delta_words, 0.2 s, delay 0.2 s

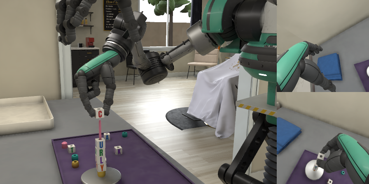R -84 157 571, 14 92 -36, -93 0 -37, 5, tips 15 32 125, 16 60 126, 7 45 62, -10 43 56, -22 42 50. L -55 2 439, 0 100 0, 84 0 54, 96, tips 15 12 123, 21 -106 124, 4 -106 125, -13 -107 122, -28 -104 102. Camera 337, 0 20 98, 100 0 0

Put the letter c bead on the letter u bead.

R right 1 down 26 away 1 close 5t501512497i501489496m500500500r500500500l500500500 L right 0
